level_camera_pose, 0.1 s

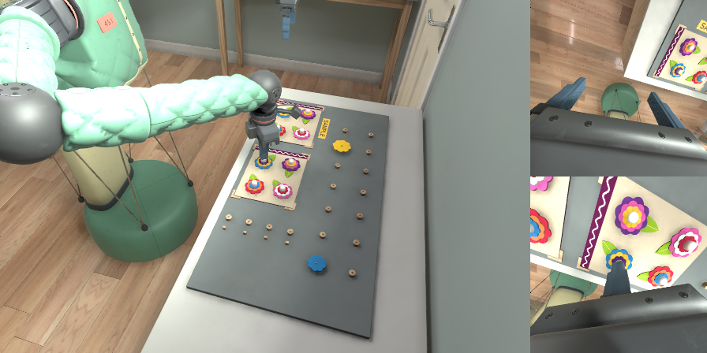R -1 689 747, 1 100 -1, 36 -1 -93, 0. L 81 531 1193, 0 100 0, -21 0 -98, 110. Camera 739, 0 72 69, 100 0 0
R500672437501600499536499407000 L520633548500600500479500402110

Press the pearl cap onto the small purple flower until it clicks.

R500676437500600500536500407000
